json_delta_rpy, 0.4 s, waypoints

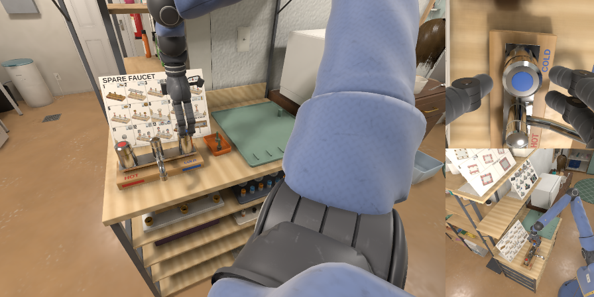R 549 -496 162, 1 1 -100, -84 55 0, 59, tips 0 -41 176, 15 41 178, -15 41 178. Base. Head -56 37. Camera 102 -80 520, 44 -66 -61, -83 -56 0

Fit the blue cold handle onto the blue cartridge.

{"arm": {"position": {"x": -23.3, "y": 15.6, "z": 66.4}, "rotation": {"roll": -0.1, "pitch": 0.2, "yaw": 0.0}, "grip": 0.40, "thumb": {"thumb_x": 0.0, "thumb_y": -1.2, "thumb_z": 0.0}, "index": {"index_x": 0.0, "index_y": 0.8, "index_z": 0.0}, "middle": {"middle_x": 0.0, "middle_y": 0.7, "middle_z": 0.0}}}
